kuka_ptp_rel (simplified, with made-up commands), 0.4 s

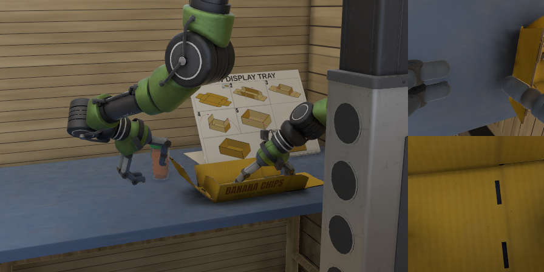R joints -27 -9 73 49 -29 69, 443 -37 791, 54 -4 -84, -2 -100 3, 126, tips 0 -89 137, 12 82 142, -12 88 138. L joints 35 5 66 60 -106 50, 437 279 863, 21 -45 -87, -1 -89 46, 48, tips 0 33 132, 12 -32 132, -12 -31 132. Torso joints 798. Base. Camera -761 614 1263, 90 -36 -24, -37 -93 -1

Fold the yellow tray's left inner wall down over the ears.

R: PTP_REL {A1 0.01, A2 -0.03, A3 0.03, A4 0.04, A5 0.00, A6 -0.05}
L: PTP_REL {A1 -2.01, A2 -1.02, A3 -4.31, A4 4.99, A5 3.12, A6 -3.85}
L: GRIP(30.7)
L: SET_thumb({thumb_x 0.0, thumb_y -6.1, thumb_z -6.0})
L: SET_index({index_x 0.0, index_y 6.2, index_z -4.8})
L: SET_middle({middle_x 0.0, middle_y 4.8, middle_z -4.8})
